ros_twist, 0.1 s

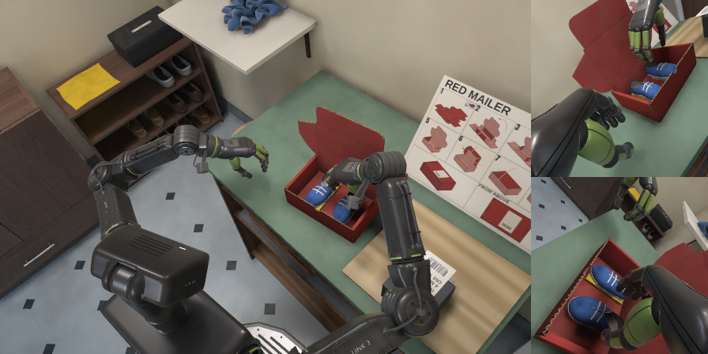R 539 -47 109, 9 1 -100, 1 100 1, 62, tips 15 8 124, 21 85 126, 4 85 125, -13 86 122, -27 88 109. L 453 202 118, 12 -25 -96, -82 52 -24, 32, tips 15 -23 125, 21 -70 125, 4 -70 125, -12 -71 121, -27 -73 109. Base. Camera 38 -400 1025, 36 49 -79, 65 -74 -17

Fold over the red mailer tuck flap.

right_twist: {linear: {x: 0.002, y: 0.004, z: 0.078}, angular: {x: 0.25, y: -0.02, z: -0.61}}
right_gripper: {position: 0.060}
right_thumb: {thumb_x: -0.001, thumb_y: 0.033, thumb_z: 0.000}
right_index: {index_x: 0.000, index_y: 0.000, index_z: 0.000}
right_middle: {middle_x: 0.000, middle_y: -0.012, middle_z: 0.000}
right_ring: {ring_x: 0.000, ring_y: -0.012, ring_z: 0.000}
right_little: {little_x: 0.000, little_y: -0.010, little_z: 0.000}
left_twist: {linear: {x: 0.000, y: 0.000, z: 0.000}, angular: {x: 0.00, y: 0.00, z: 0.00}}
left_gripper: {position: 0.032}
left_thumb: {thumb_x: 0.000, thumb_y: 0.000, thumb_z: 0.000}
left_index: {index_x: 0.000, index_y: 0.000, index_z: 0.000}
left_middle: {middle_x: 0.000, middle_y: 0.000, middle_z: 0.000}
left_ring: {ring_x: 0.000, ring_y: 0.000, ring_z: 0.000}
left_little: {little_x: 0.000, little_y: 0.000, little_z: 0.000}
cmd_vel: {linear: {x: 0.000, y: 0.000}, angular: {z: 0.00}}
